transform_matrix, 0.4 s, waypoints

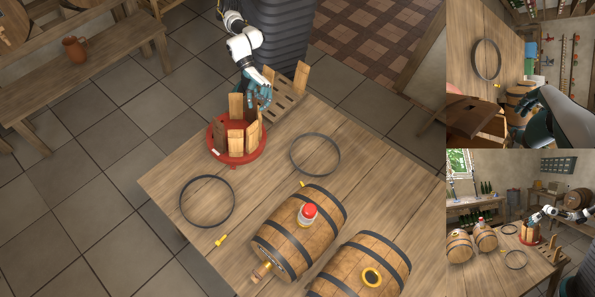R 610 -393 1002, 58 -43 -69, 62 78 4, 25, tips 15 26 124, 24 67 125, 6 67 125, -10 40 66, -22 39 59. Base. Camera 1273 -716 1909, -50 14 -85, 34 94 -5
matrix: -0.524 0.622 0.582 0.610 0.451 0.782 -0.430 -0.393 -0.722 0.037 -0.691 1.002; gripper: 0.025; thumb: 0.015 0.026 0.124; index: 0.024 0.067 0.125; middle: 0.006 0.067 0.125; ring: -0.010 0.040 0.066; little: -0.022 0.039 0.059
base: 0.000 0.000 0.000

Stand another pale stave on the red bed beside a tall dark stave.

matrix: -0.651 0.215 0.728 0.538 0.157 0.977 -0.148 -0.340 -0.743 0.018 -0.670 1.014; gripper: 0.026; thumb: 0.015 0.026 0.125; little: -0.021 0.039 0.060
